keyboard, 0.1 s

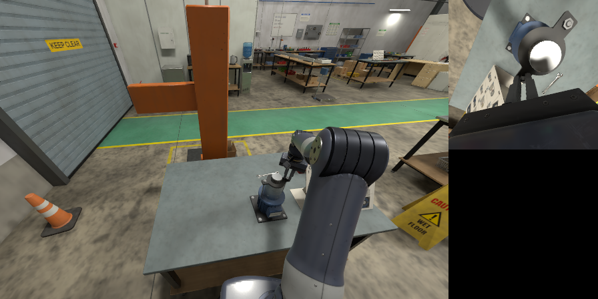R 315 561 503, 0 100 1, -88 0 48, 12. Base. Camera 1580, 0 61 79, 100 0 0

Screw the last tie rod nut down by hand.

> e13 x12
